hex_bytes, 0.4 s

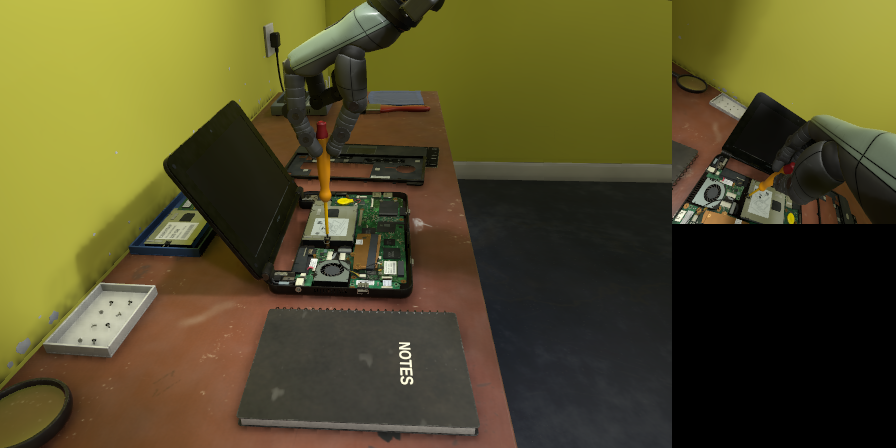R -21 198 565, -6 100 4, -95 -7 30, 2, tips 19 46 148, 31 65 149, 7 70 150, -14 52 67. Camera 359, -2 49 87, 100 4 0

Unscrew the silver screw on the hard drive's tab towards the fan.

7EE7FD7F480181A668FFF8047CD81A80082481B80681D817800800800
